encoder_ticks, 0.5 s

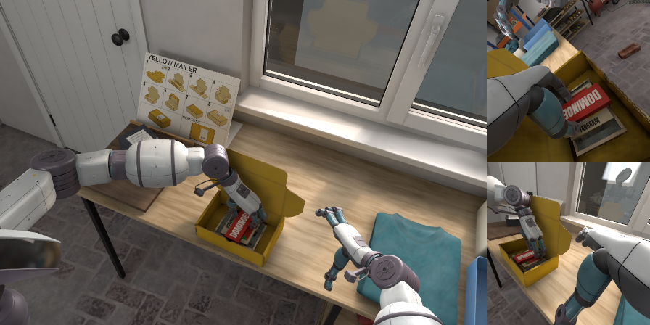R joints 75 79 -56 100 125 -39 -24, 691 -384 932, 0 50 -87, 87 42 24, 119, tips 21 -45 130, 30 159 131, 5 160 132. L joints 98 21 -80 81 89 -57 -41, 761 -117 813, 9 2 -100, 4 100 2, 47, tips 22 -22 153, 30 -89 155, 6 -90 155. Torso joints 421. Base. Camera 101 -394 1895, 61 27 -75, 43 -90 3
2903,2944,1406,3190,3467,1608,1772,119,21,-45,130,30,159,131,5,160,132,3158,2287,1132,2965,3060,1399,1576,47,22,-22,153,30,-89,155,6,-90,155,421,0,0,2048

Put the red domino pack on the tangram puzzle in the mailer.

2903,2942,1406,3189,3467,1607,1772,119,21,-45,130,30,159,131,5,161,132,3156,2286,1130,2960,3059,1399,1573,60,21,-15,153,30,-100,155,6,-98,155,421,0,0,2048
